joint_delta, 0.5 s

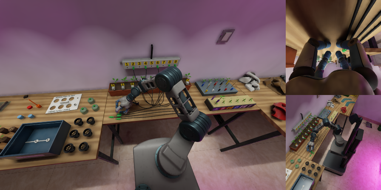R joints 50 -84 43 101 -33 10 -89, 466 292 28, -2 63 -78, -72 53 45, 29, tips 0 -24 158, 25 0 158, 0 24 157, -24 0 157. Torso joints 536. Base. Head -8 50. Camera 16 152 724, 64 -9 -77, -14 -99 0

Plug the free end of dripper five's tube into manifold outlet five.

R499501470504497522514501t500500500i499500499m500500500r500500500 B500500500
